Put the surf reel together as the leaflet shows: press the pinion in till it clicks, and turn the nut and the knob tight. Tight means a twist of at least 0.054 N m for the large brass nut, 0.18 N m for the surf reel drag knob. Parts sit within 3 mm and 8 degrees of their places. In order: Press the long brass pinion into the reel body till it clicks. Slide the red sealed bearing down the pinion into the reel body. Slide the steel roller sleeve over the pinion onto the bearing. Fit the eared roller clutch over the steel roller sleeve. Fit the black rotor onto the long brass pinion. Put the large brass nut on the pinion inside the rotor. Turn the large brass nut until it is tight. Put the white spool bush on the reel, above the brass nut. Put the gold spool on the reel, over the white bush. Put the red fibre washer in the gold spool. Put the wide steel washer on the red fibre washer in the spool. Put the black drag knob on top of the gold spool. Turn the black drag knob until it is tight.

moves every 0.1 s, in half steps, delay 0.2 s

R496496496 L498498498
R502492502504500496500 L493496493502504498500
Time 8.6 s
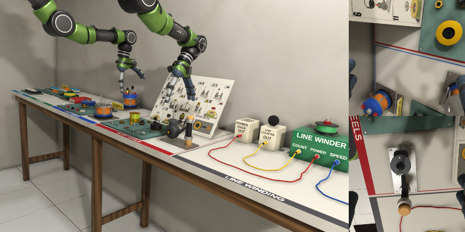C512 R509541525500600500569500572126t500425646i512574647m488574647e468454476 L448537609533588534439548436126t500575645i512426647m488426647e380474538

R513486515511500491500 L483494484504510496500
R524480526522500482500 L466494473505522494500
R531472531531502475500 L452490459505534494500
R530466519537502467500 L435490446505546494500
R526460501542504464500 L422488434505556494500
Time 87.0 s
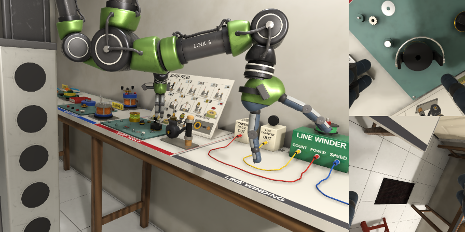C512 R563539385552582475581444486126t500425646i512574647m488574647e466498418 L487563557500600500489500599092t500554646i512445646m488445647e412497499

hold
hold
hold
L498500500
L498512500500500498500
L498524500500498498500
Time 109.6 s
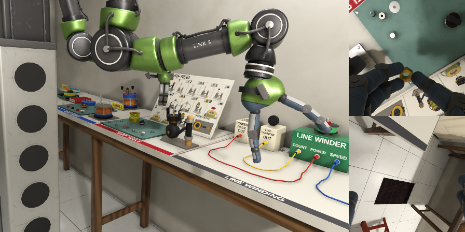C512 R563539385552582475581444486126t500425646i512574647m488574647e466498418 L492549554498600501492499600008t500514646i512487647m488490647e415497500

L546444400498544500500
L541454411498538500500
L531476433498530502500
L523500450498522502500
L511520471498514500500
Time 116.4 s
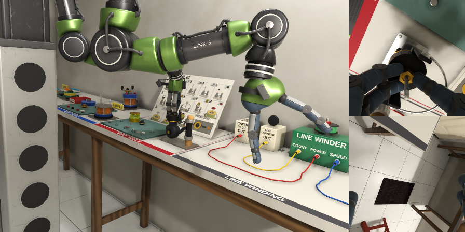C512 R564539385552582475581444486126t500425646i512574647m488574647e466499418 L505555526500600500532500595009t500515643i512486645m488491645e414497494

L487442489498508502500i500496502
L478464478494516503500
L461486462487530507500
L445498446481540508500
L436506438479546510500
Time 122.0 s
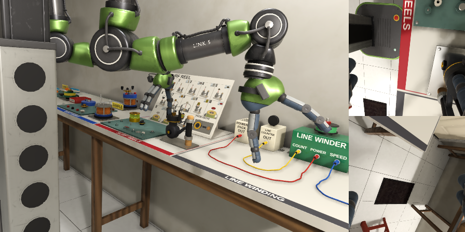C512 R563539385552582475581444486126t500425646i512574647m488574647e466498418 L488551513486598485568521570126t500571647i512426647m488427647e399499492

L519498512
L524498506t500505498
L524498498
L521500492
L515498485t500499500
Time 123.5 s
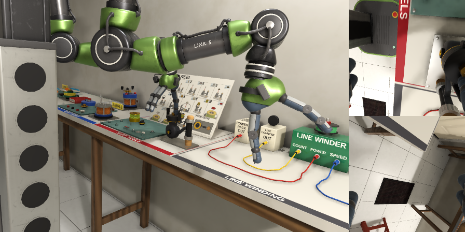C512 R564539385552582475581444486126t500425646i512574647m488574647e466498418 L494551510486598485568520570126t500577645i512426647m488427647e404499492

L472500517t500499500
L482500522t500502499
L488500521t500503499
L498498522t500504499
L504498520t500505498
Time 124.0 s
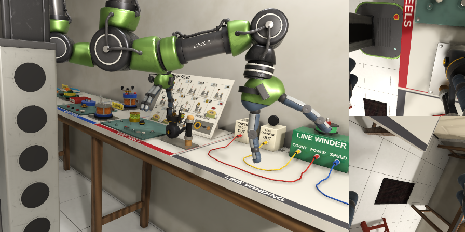C512 R563539385552582475581444486126t500425646i512574647m488574647e466498418 L488551512486598485568521570126t500571647i512426647m488427647e399499492

L510498521
L514498517t500506497
L519498512t500506497
L524498506
L524498498t500504499
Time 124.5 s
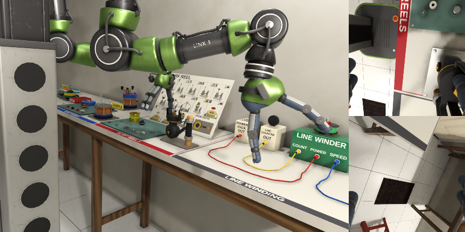C512 R563539385552582475581444486126t500425646i512574647m488574647e466498418 L489551516485598485567521571126t500573646i512426647m488427647e401499492

L521498492
L515498485t500500501
L512498483t500497501
L504500478t500496501
L500500478t500496501
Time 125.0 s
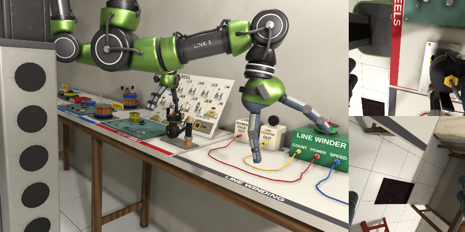C512 R563539385552582475581444486126t500425646i512574647m488574647e466498418 L494551516486598485568521571126t500579644i512426647m488427647e406498493

L492500477t500496501
L488500479
L482500482t500496502
L477500488t500495502
L472500495
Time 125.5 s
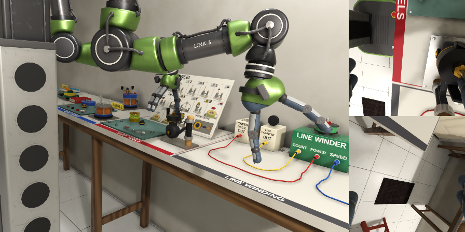C512 R563539385552582475581444486126t500425646i512574647m488574647e466498418 L495551512486598485568520570126t500577644i512426647m488427647e405498493

L472500501t500496502
L471500511
L474500518
L482500520t500502500
L490500521t500503499
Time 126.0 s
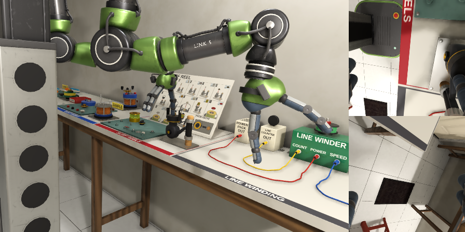C512 R564539385552582475581444486126t500425646i512574647m488574647e466498418 L491551510486598485569520569126t500572647i512426647m488427647e401499492

L498500522t500504498
L504498520
L510498519t500506497
L515498515t500507497
L519498512t500507497
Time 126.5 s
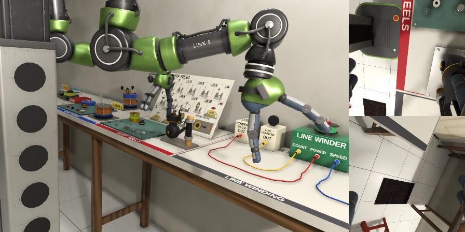C512 R563539385552582475581444486126t500425646i512574647m488574647e466498418 L488551515486598485568521571126t500570647i512426647m488427647e400499492

L522498506t500507497
L518498502
L508498499
hold
Lt500497501
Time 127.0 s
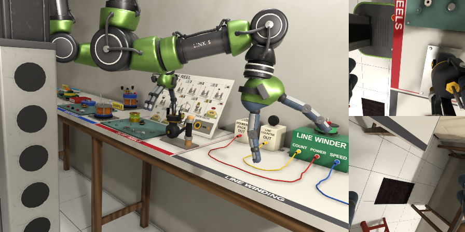C512 R563539385552582475581444486126t500425646i512574647m488574647e466498418 L492551517486598485567521571126t500579644i512426647m488427647e404499493

Lt500497502
Lt500496502
L504500496
L511500491t500496502
L513500485
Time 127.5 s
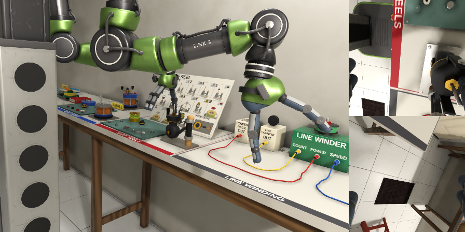C512 R563539385552582475581444486126t500425646i512574647m488574647e466498418 L492551517486598485568521570126t500578644i512426647m488427647e404499493

L512498481t500496502
L504500478t500496501
L498500476
L492500477t500496501
L486500479t500495502
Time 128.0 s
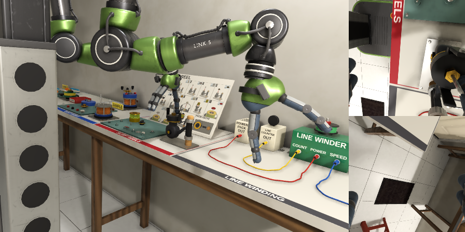C512 R563539385552582475581444486126t500425646i512574647m488574647e466498418 L495551515486598485568520571126t500576645i512426647m488427647e406498493

L480500482
L475500488500500502500t500495502
L472500495t500495502
L472502501
L471502509
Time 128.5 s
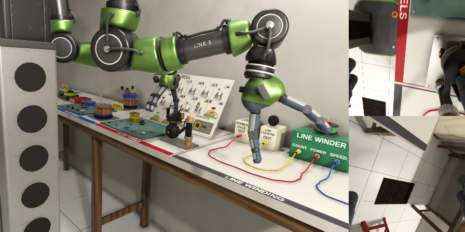C512 R563539385552582475581444486126t500425646i512574647m488574647e466498418 L494551510486598485568520570126t500575645i512426647m488427647e404499492

L475502514
L485500513t500502500
Lt500504499
Lt500504499
Lt500505498
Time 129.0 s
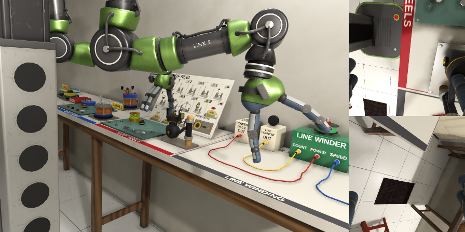C512 R563539385552582475581444486126t500425646i512574647m488574647e466498418 L489551512485598485568521570126t500571647i512426647m488427647e400499492

Lt500506498
Lt500506497
L497498508t500507497
L497498514t500507496
L498498520t500508496
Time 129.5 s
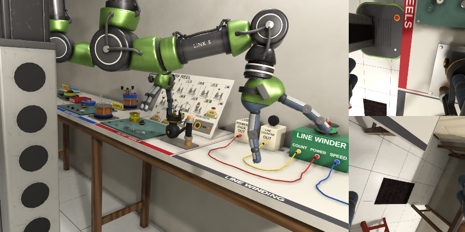C512 R563539385552582475581444486126t500425646i512574647m488574647e466498418 L489551511485598485568521570126t500572647i512426647m488427647e400499492

L502498522t500508496
L508498521t500509496
L514498517t500508496
L519498512t500506497
L519498508
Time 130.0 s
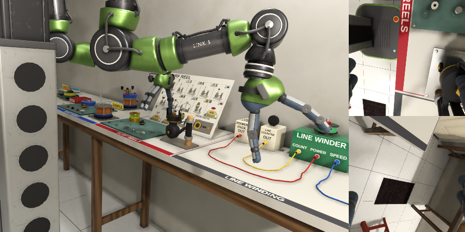C512 R563539385552582475581444486126t500425646i512574647m488574647e466498418 L488551516485598485567521571126t500576645i512426647m488427647e401499492

L518498502t500501500
L516500498t500497502
L515498491t500495503
L513498489t500495502
hold
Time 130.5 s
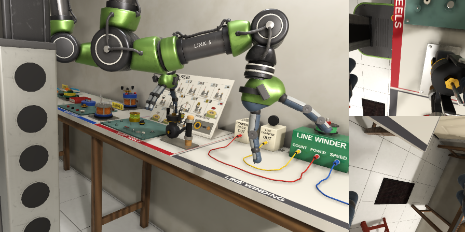C512 R564539385552582475581444486126t500425646i512574647m488574647e466498418 L493551517485598485568521570126t500580643i512426647m488427647e405499493

L503500494t500497501
hold
Lt500497502
hold
L496500498t500496502
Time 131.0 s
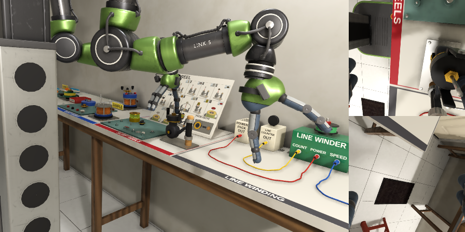C512 R563539385552582475581444486126t500425646i512574647m488574647e466498418 L495551515485598485568521571126t500577644i512426647m488427647e406498493

L499500492
L499500486
L498500480t500495502
L494500479
L488500481
L484500482
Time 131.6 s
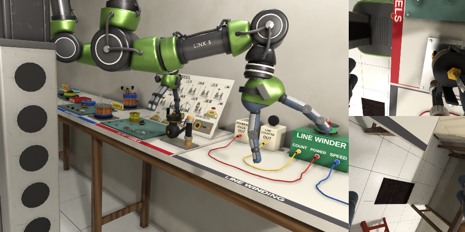C512 R563539385552582475581444486126t500425646i512574647m488574647e466498418 L495551514486598485568521570126t500576645i512426647m488427647e406498493

L479500488
L477500492
L476502498t500496501
L474502503
L473502511
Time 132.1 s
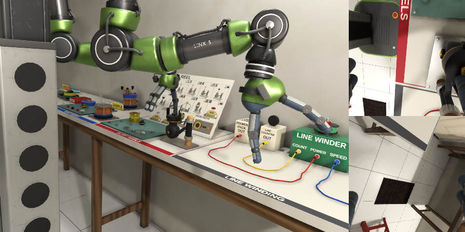C512 R563539385552582475581444486126t500425646i512574647m488574647e466498418 L493551510486598485569520570126t500575646i512426647m488427647e403499492

L479500514t500501500
L487498511t500503499
Lt500504499
Lt500504498
Lt500505498
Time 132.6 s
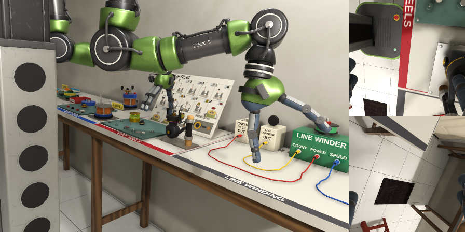C512 R563539385552582475581444486126t500425646i512574647m488574647e466498418 L489551512485598485568521570126t500571647i512426647m488427647e400499492

hold
Lt500506498
L497500508
L497500514t500506497
L498500520t500507497
L502498522
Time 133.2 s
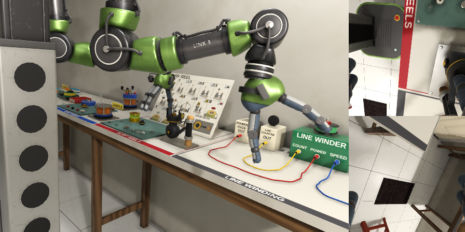C512 R563539385552582475581444486126t500425646i512574647m488574647e466498418 L488551512485598485568521570126t500573647i512426647m488427647e400499492

L508498521t500508496
L514498517t500507496
L517500512
L519498508
L520498502t500501500
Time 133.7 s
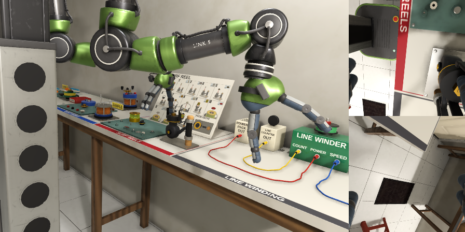C512 R563539385552582475581444486126t500425646i512574647m488574647e466498418 L489551516485598485567521571126t500577644i512426647m488427647e401499492

L516498498t500497502
L515500491t500495503
L513498489
hold
Lt500497501
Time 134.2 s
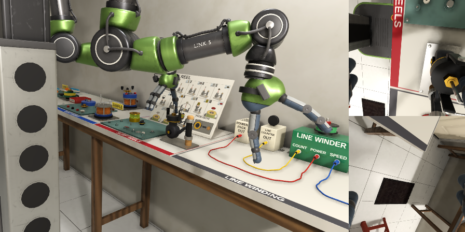C512 R563539385552582475581444486126t500425646i512574647m488574647e466498418 L493551516485598485568521570126t500578644i512426647m488427647e405498493

hold
L496500498t500497501
hold
L496500498t500497501
L499500492
L501500486t500496502
L498500480
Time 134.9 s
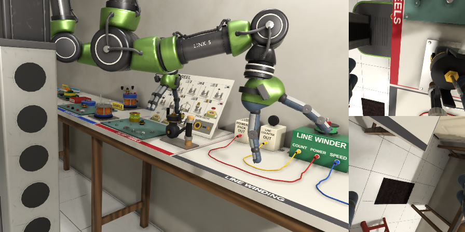C512 R563539385552582475581444486126t500425646i512574647m488574647e466498418 L495551515485598485568521570126t500576645i512426647m488427647e406498493

L494500479
L490500481t500496502
L486500483t500495502
L479500488
L477500492
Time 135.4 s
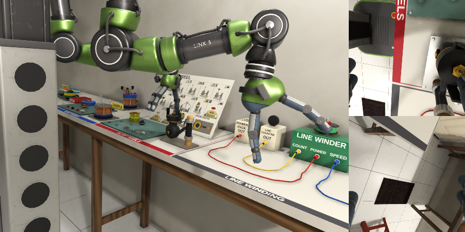C512 R563539385552582475581444486126t500425646i512574647m488574647e466498418 L495551512486598485568520570126t500576645i512426647m488427647e406498493

L474502498t500495502
L474502503
L473502511
L472502515
L474502516
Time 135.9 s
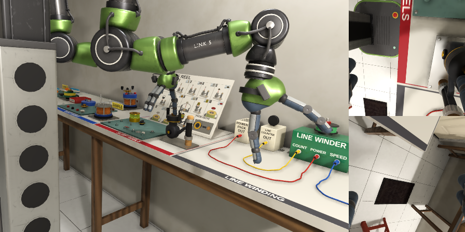C512 R564539385552582475581444486126t500425646i512574647m488574647e466498418 L492551510486598485570520569126t500576645i512426647m488427647e402499492

hold
Lt500493503
L479502512
hold
Lt500492503
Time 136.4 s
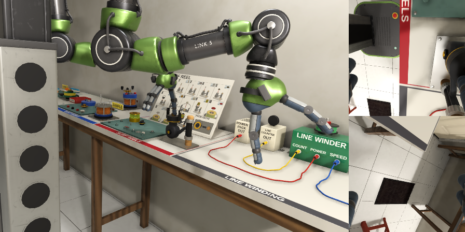C512 R564539384552582475581444486126t500425646i512574647m488574647e466498418 L491551510487598484572520566126t500577645i512426647m488427647e400499492

hold
L479502514t500491503
L476502516
L474502518
L474502518t500492503
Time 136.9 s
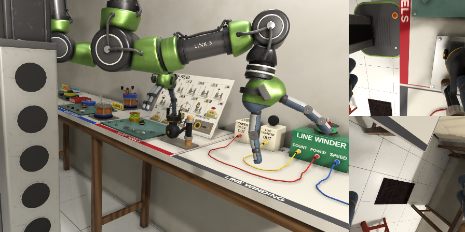C512 R564539385552582476581444486126t500425646i512574647m488574647e466498418 L491551510487598484573520565126t500576645i512426647m488427647e400499492

L474502518t500492503
hold
hold
L483502510t500489501i500508500m500508500
L490502503t500487500i500512500m500511500
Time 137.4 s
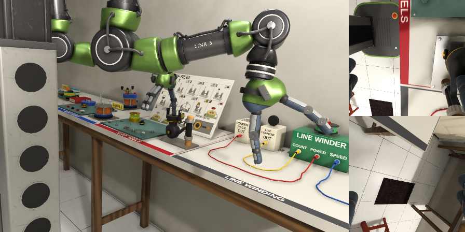C512 R564539384552582476581444486126t500425646i512574647m488574647e466498418 L491551510487598484574520564126t500575645i512426647m488427647e399499492

L496500496i500511499m500511499
L505498488t500487500i500510499m500510499
L513494485t500488500i500511500m500511500
L513492487t500488500i500512500m500512500
L509480491t500488500i500513500m500512500
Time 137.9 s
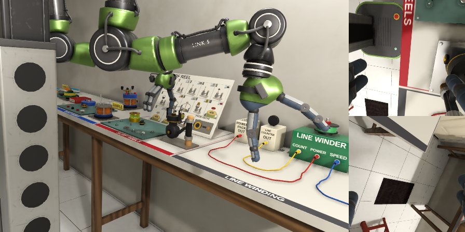C512 R563539386553581475581443486126t500425646i512574647m488574647e466498418 L490551510486598485569521569100t500559645i512442646m488442647e401499492

L502468496t500488495i500512496m500512496
L498458500t500488490i500512490m500512490
L496452502t500487485i500513485m500513485
L496454502500496500500t500488488i500511488m500511488
L496460504500490500500t500489493i500511493m500510493
